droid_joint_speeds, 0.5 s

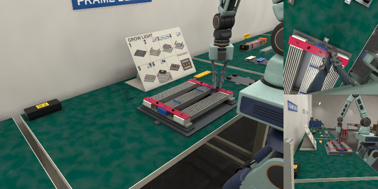R joints 7 21 -11 138 10 23 -156, 330 -92 879, -1 1 -100, -78 -63 1, 8. Torso joints 372. Base. Camera -203 784 1302, 71 -56 -43, -64 -77 -5

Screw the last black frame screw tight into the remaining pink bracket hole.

[-0.45, 0.05, -0.50, 0.00, 0.47, 0.06, 1.52, 1.00, -0.001, 0.000, 0.000, 0.000]
